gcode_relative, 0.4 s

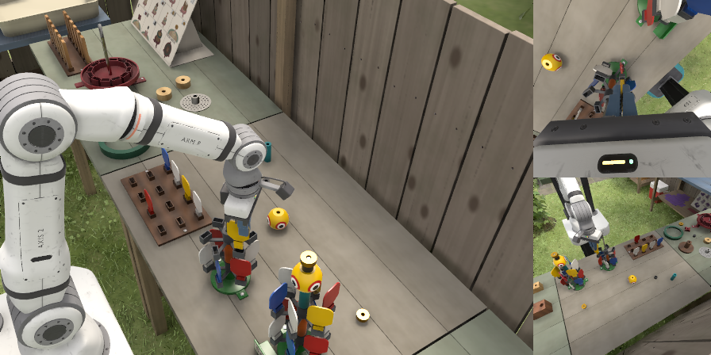R 468 -12 1092, 0 1 -100, -74 -67 0, 2. Base. Camera 98 -665 1939, 40 61 -68, 84 -54 1

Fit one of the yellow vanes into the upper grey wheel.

G91 G1 X0.2 Y-0.1 Z-5.1 A0.0 B0.0 C0.5 S0.2
